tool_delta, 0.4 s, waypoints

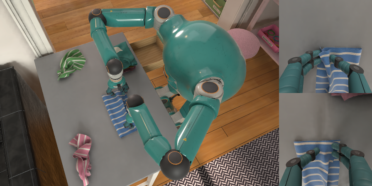R -97 1021 582, 0 100 0, 92 0 40, 30, tips 0 -24 146, 12 23 146, -12 23 146. L -2 1024 403, 1 100 0, -91 1 -41, 21, tips 0 19 144, 12 -21 146, -12 -18 146. Base. Camera 1740, 2 87 50, 100 -2 0

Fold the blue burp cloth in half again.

R500500492500500500499t500499500i500501500m500500501 L500500492500500500502t500501500i500500500m500499501
